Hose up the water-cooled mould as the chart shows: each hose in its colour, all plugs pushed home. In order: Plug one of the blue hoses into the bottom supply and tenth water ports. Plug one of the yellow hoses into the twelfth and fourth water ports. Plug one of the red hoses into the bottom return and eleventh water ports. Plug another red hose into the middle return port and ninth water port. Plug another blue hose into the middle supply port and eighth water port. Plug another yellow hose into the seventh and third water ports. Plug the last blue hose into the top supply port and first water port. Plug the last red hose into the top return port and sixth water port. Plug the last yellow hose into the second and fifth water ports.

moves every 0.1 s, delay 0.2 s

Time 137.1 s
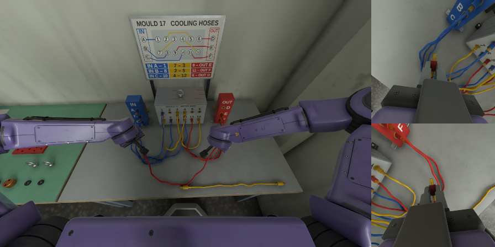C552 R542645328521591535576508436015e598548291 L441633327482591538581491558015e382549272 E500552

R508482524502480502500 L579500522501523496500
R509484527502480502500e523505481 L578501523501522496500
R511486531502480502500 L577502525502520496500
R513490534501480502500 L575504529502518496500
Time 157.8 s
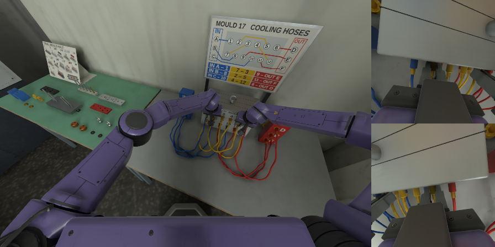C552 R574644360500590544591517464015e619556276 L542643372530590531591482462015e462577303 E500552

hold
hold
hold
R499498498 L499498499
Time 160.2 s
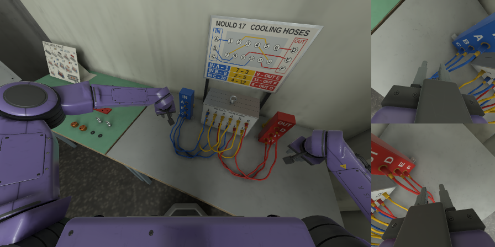C552 R620634307531592524555503417031e626602216 L472634367494592539597497522031e413552299 E500552

R508508490498504499500e496503493 L488508499500496501500
R504504495e498503498
hold
hold
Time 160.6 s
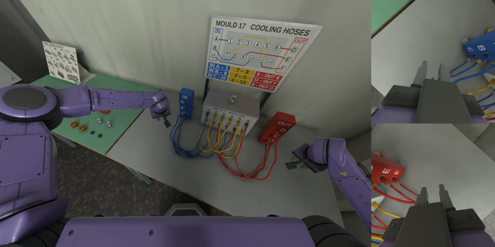C552 R626639301534592519547500412031e623604210 L464639367488592537595500530031e411553298 E500552

hold
hold
hold
hold
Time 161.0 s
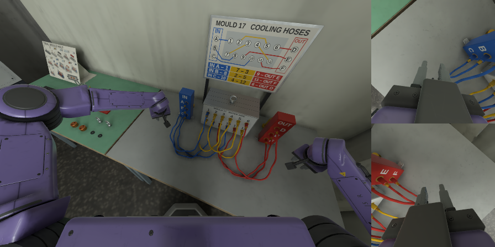C552 R627639301535592518547500412031e622604210 L463639367488592537595500531031e411553298 E500552

hold
hold
hold
hold
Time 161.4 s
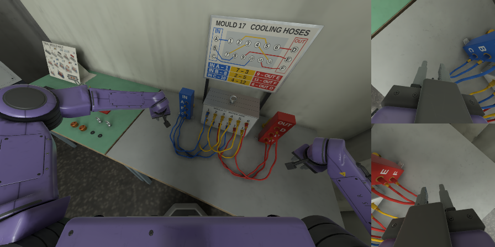C552 R627639301535592518547500412031e623604210 L463639367488592537595500531031e411553298 E500552

L500500500
done
